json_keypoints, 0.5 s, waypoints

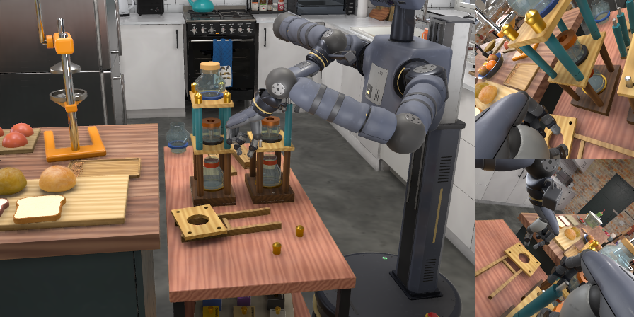R 458 202 280, 24 6 -97, 91 34 25, 34, tips 15 24 124, 24 74 125, 6 73 125, -10 41 59, -22 40 53. L 610 320 202, 0 0 -100, -76 65 0, 7, tips 15 -31 124, 16 -62 125, 7 -43 74, -10 -40 66, -22 -39 60. Base. Camera 865 1621 699, -17 -92 -36, -98 18 0
{"right": {"points": [429.4, 194.3, 395.8, 433.3, 192.6, 272.9, 482.7, 211.3, 286.2], "thumb": [15.0, 24.1, 124.0], "index": [24.0, 74.1, 125.4], "middle": [5.6, 73.1, 124.8], "ring": [-10.3, 41.4, 58.7], "little": [-21.7, 40.3, 53.1]}, "left": {"points": [609.9, 319.9, 322.4, 599.9, 328.5, 202.4, 620.3, 311.2, 202.4], "thumb": [15.4, -30.9, 124.2], "index": [15.9, -61.9, 125.5], "middle": [6.5, -43.3, 73.9], "ring": [-10.0, -40.1, 65.8], "little": [-21.5, -38.7, 59.9]}, "base": [0.0, 0.0, 0.000]}

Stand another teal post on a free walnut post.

{"right": {"points": [438.5, 173.6, 437.9, 440.3, 171.1, 314.4, 494.0, 191.5, 329.0], "thumb": [15.0, 20.1, 123.9], "index": [24.0, 73.9, 125.4], "middle": [6.6, 74.9, 125.3], "ring": [-10.3, 40.8, 64.4], "little": [-21.4, 39.2, 58.8]}, "left": {"points": [609.5, 319.7, 322.3, 599.5, 328.3, 202.3, 620.0, 311.0, 202.4], "thumb": [15.5, -31.1, 124.2], "index": [15.8, -61.1, 125.5], "middle": [5.7, -43.4, 73.8], "ring": [-10.1, -40.1, 65.8], "little": [-21.3, -38.6, 59.9]}, "base": [0.0, 0.0, -0.001]}
